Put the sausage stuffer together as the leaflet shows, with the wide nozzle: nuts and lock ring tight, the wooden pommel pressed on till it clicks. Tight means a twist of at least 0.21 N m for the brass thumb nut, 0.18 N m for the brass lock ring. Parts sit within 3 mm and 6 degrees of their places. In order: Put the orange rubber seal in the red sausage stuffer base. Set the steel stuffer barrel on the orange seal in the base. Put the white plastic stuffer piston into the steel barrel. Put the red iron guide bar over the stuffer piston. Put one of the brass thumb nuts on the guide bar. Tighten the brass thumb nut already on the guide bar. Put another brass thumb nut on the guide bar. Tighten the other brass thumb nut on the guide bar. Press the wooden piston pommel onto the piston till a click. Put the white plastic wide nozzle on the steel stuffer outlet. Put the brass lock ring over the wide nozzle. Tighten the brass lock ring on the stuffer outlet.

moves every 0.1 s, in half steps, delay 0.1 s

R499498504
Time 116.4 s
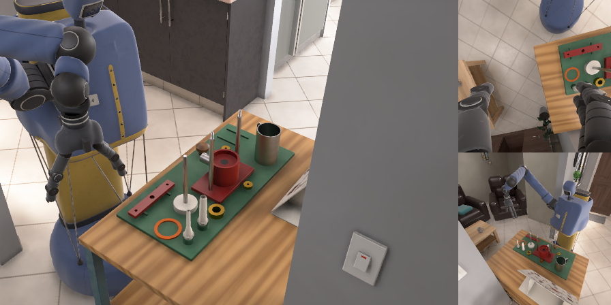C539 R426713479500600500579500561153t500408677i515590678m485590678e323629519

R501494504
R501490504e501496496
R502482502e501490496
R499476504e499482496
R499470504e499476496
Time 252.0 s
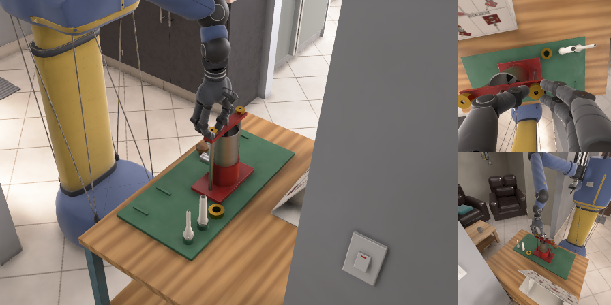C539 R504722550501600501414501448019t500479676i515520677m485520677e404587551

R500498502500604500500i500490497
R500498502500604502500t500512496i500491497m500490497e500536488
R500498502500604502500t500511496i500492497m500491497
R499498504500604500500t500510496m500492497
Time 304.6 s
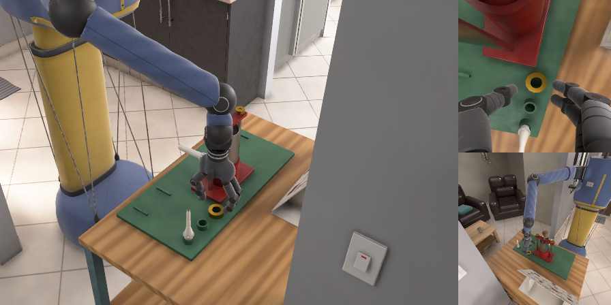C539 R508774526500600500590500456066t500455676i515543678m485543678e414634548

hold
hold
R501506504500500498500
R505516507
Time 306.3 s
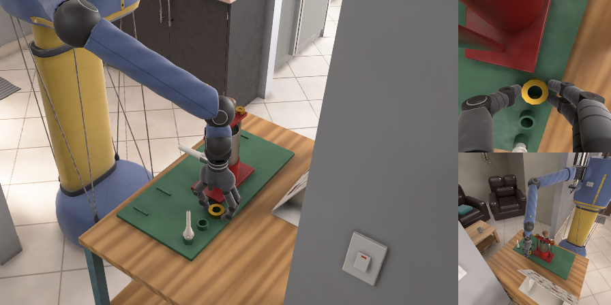C539 R509783526501600501590499457047t500465676i515534678m485534678e415640548

Rt500516495i500489497m500489497
Rt500527491i500479494m500479494
Ri500480495m500481495
Rt500524492i500479494m500481495
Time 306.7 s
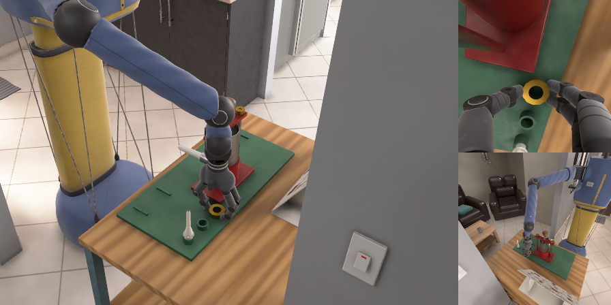C539 R509783526501600501590499457041t500468675i515532677m485532677e415640548

Ri500480495
Rt500523493i500481495
Rt500522493m500482496
hold
R500494502t500521493i500482495m500484496
R498488502t500520494i500483496
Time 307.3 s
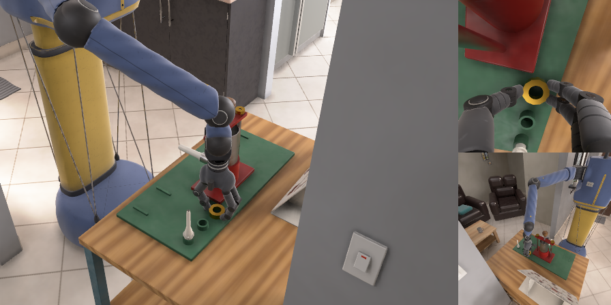C539 R509783526501600501590499457041t500468676i515532678m485532678e415640548

R498476502
R494460497501504496500t500519494i500484496m500485496e487484491
R489450492502508490500e465474479
R474448479506516481500t500518494m500486496e422474461
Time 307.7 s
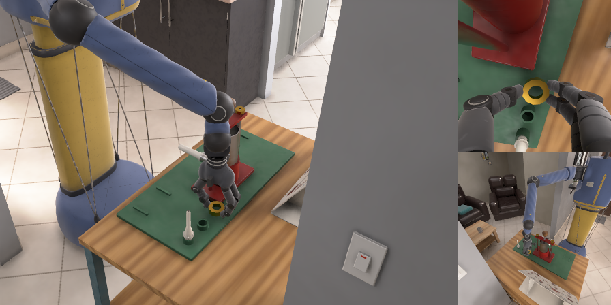C539 R508776525504600501589497455041t500468676i515532678m485532678e410635546

R461454472510522471500i500485496e380488448
R449462478510526467500
R445470491510526469500
R442476503510524469500
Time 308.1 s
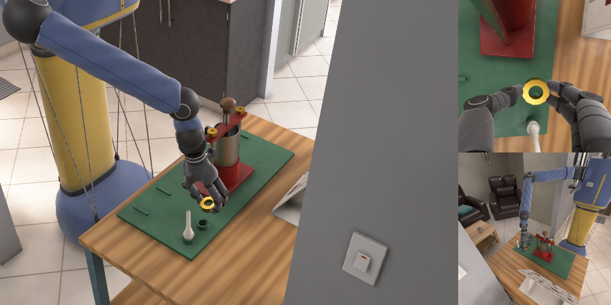C539 R499769521525597504578482439041t500468676i515532678m485532678e381633535

R440476517508524469500e348522475
R428476533508524469500e343522482
R424474545510522469500e343524492
R417474549510524467500e334530503
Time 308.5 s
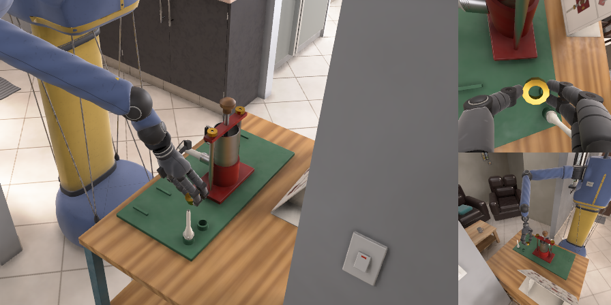C539 R488764525544590503563472428041t500468676i515532678m485532678e357635532

R417470551511526465500e335528513
R412472554511526465500e335526523
R409472558511526463500e341520533
R405472561511528461500
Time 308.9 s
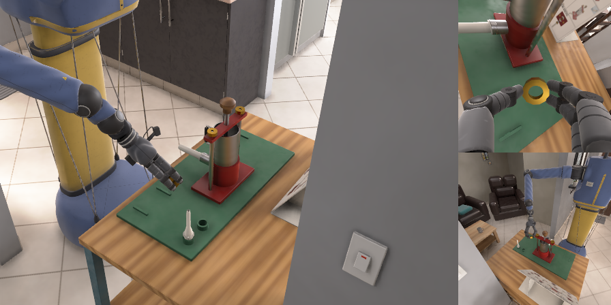C539 R468758536566575498537464414041t500468676i515532678m485532678e314641536

R404472567512530459500
R411476573512530459500
R437488573509528461500
R463500574509528463500
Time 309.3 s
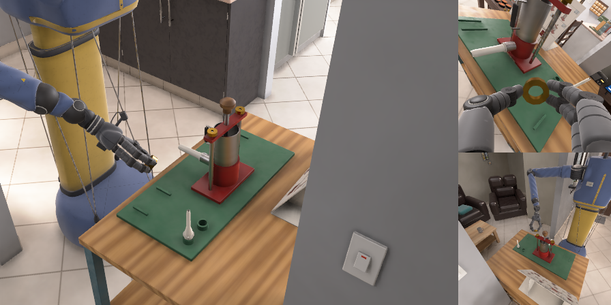C539 R451753550582555486508465407041t500468676i515532678m485532678e290644545

R489516577509526465500
R510526577508524467500e569570481
R519532581508524467500e598594478
R523532580506524469500e609616486
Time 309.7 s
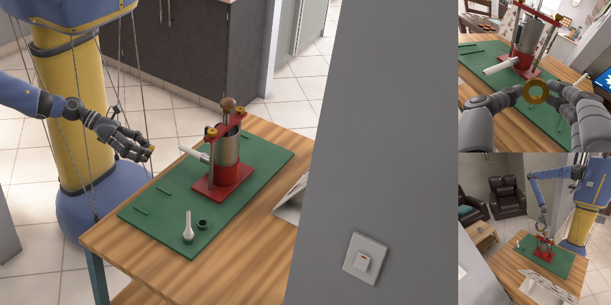C539 R452756565589537474483472405041t500468676i515532678m485532678e302657542

R523534580506524471500e610636501
R524532576505522472500e605642516
R519524563505518476500e581620524
R513518547503514482500e560594526
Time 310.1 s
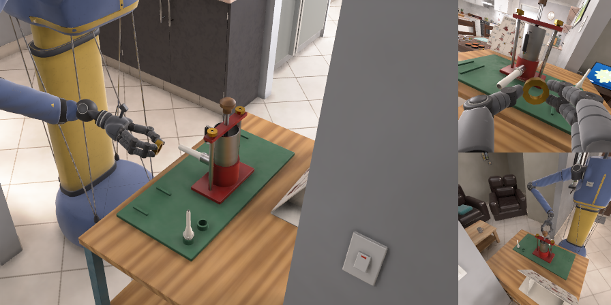C539 R456762579590522462466482408041t500468676i515532678m485532678e321683544

R511514537501512486500
R512512535500510488500
R514512535502510488500
R514512535502510488500
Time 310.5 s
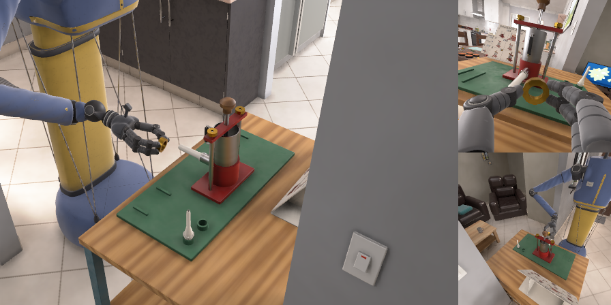C539 R459765585589515457458486410041t500468676i515532678m485532678e328694548

R514510535502510488500e509572540
R511512537502510488500e484582554
R511514537502510488500e472588564
R515514538503510486500e475588568
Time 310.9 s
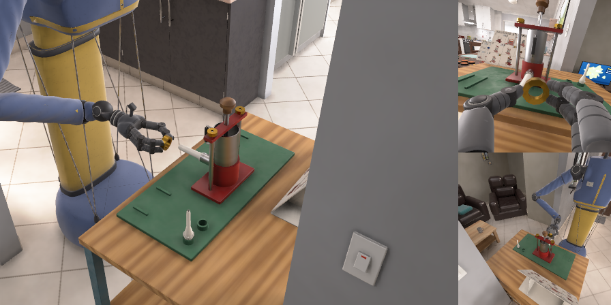C539 R462768592586508450451493413041t500468676i515532678m485532678e329714560

R518516534503510486500e480586574
R520516534503510486500e484580574
R521518528502510488500e489570569
R524520521502508490500e494558562
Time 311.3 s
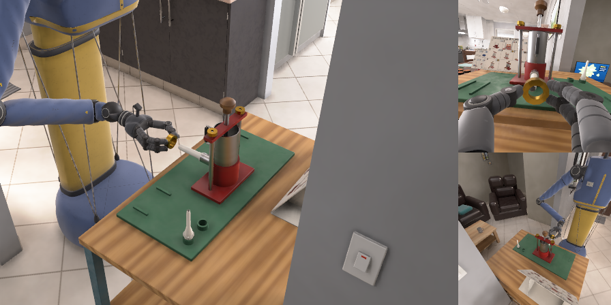C539 R466772598583502444444500417041t500468676i515532678m485532678e326732575

R520516510501506494500e494538544
R512508500e490518522
R507502497e489504506
hold
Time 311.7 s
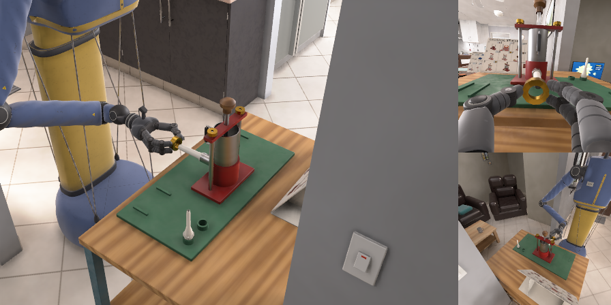C539 R469775598581500441441502419041t500468676i515532678m485532678e325738582

R500496502
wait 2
R500496500
R501496496e485498501
R502494492e478500506
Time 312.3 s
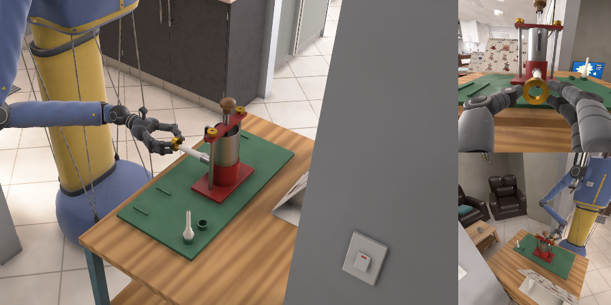C539 R469775598581500442442502419041t500468676i515532678m485532678e325738582

R501494494e478500506
R501494496e485498501
R500496500
hold
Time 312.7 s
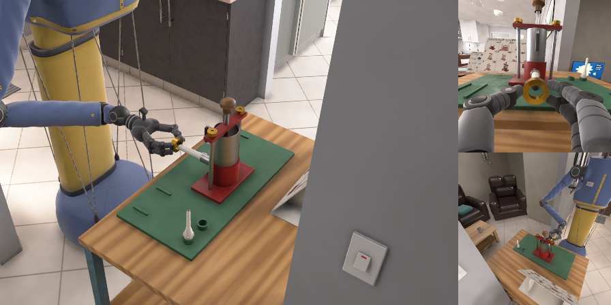C539 R470774596581500441441502419041t500468676i515532678m485532678e321738584

hold
R504496499e497502506
R511496496498502498500e493508513
R518496489498502500500e492514519
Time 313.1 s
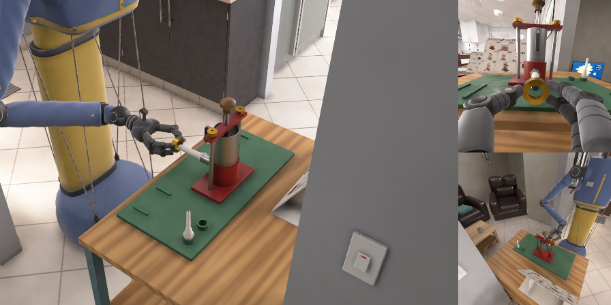C539 R471774595581499441441502419041t500468676i515532678m485532678e321739585

R525496484495502503500e490514520
R532496480490500508500e495512517
R539496477484500511500
R542494471477500514500
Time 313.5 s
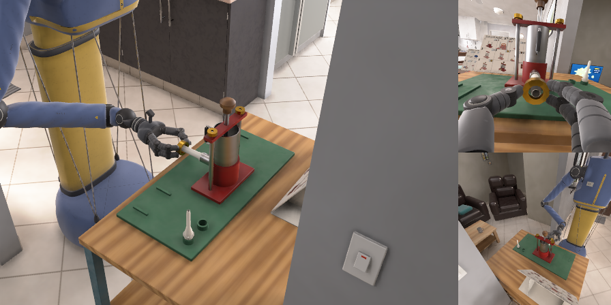C539 R477774591580499440440493420041t500468676i515532678m485532678e321742589

R542494469474500517500
R542496471476498518500
R540496473477498516500
R535494478481500515500e528490483
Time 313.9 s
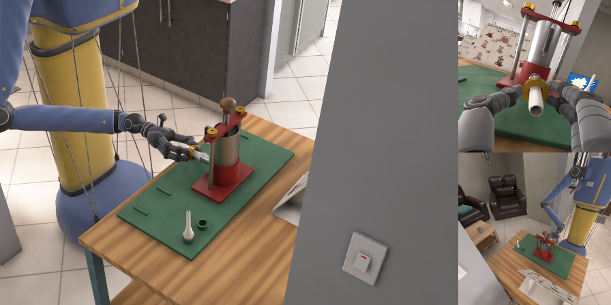C539 R486774584581498441443472423041t500468676i515532678m485532678e327742586

R525494484486500511500t500517495e523492484
R514494492
R502498500498500502500
hold
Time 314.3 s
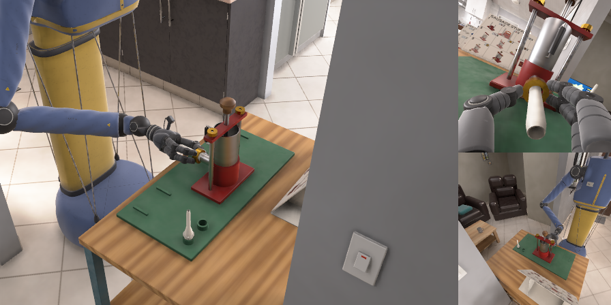C539 R490774581580498441444464425041t500468676i515532678m485532678e330741584

R499496504
R502496502
R504498501
R506498501
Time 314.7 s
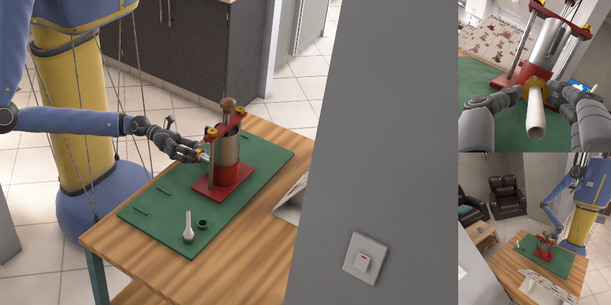C539 R490774581580498441444464425041t500468676i515532678m485531678e331741585

R508496500498500500500
R509496498
R509498496
R506498499
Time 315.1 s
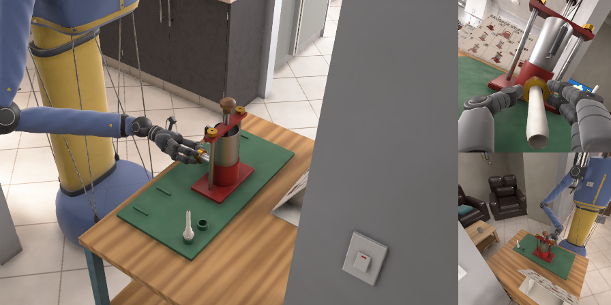C539 R492774580580498441444464426041t500468676i515532678m485532677e332741585

hold
R504498499
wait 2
R504496499523500484500
R504496499547498466500e493502505
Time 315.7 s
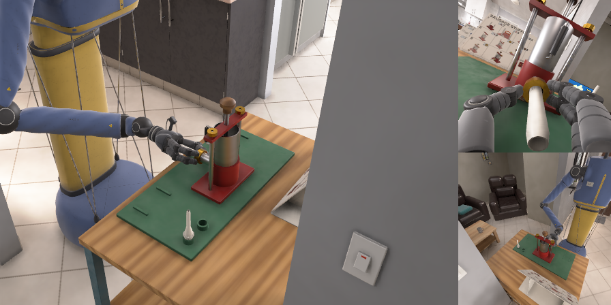C539 R492774580580498441444465425041t500468676i515532678m485532677e332742585

R504496499557500460500
R504496499557500460500e490504508
R504496499559500460500
R504496499554500463500
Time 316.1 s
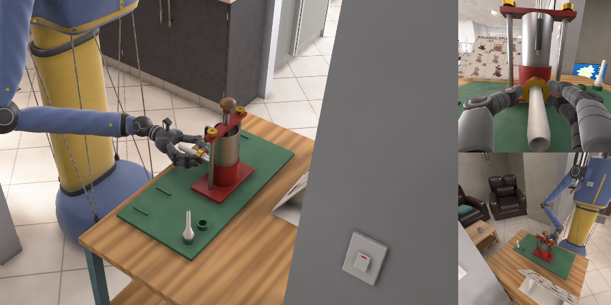C539 R492773580580499440441514420041t500468676i515532678m485532677e329743588

R504496499535500476500
hold
hold
hold
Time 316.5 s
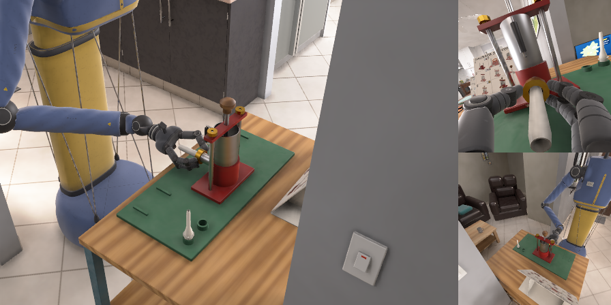C539 R492773580580500440445538426041t500468676i515532678m485531677e328744589

R502498500t500509498i500492498m500493498
R500498502496500501500t500501500i500499500m500499500e502494492
R500498502488500508500t500499500i500501500m500501500e504494489
R502498502479500516500t500498500i500503500m500503500
R502498502463500525500t500497500i500504500m500504500
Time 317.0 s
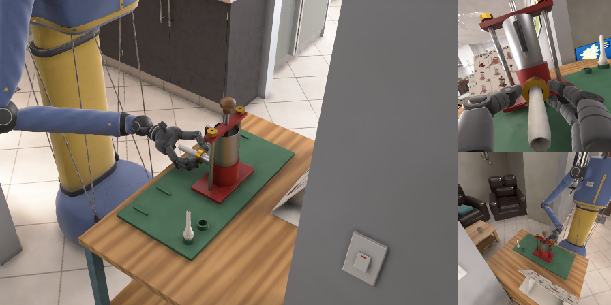C539 R492773580580499440444532424045t500466676i515534678m485533678e329744588

R500498502451500531500t500492500i500508500m500508500e509490487
R497498504465500522500t500488500i500510500m500511500
hold
R500498502498500502500
